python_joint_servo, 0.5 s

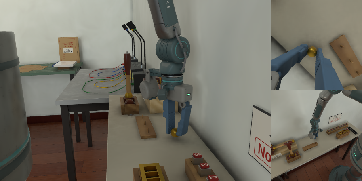R joints 27 69 91 0 19 -9, 527 -254 848, 0 0 -100, 32 95 0, 28. Torso joints 407. Base. Camera -140 -510 1155, 84 48 -24, 49 -87 -3
arm.servo_j([0.474, 1.210, 1.596, 0.006, 0.336, -0.157])
arm.gripper.move(0.028)
torso.move(0.407)
base.move(0.000, 0.000, 0.000)

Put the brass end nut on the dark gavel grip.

arm.servo_j([0.339, 1.055, 1.638, -0.003, 0.449, -0.791])
arm.gripper.move(0.020)
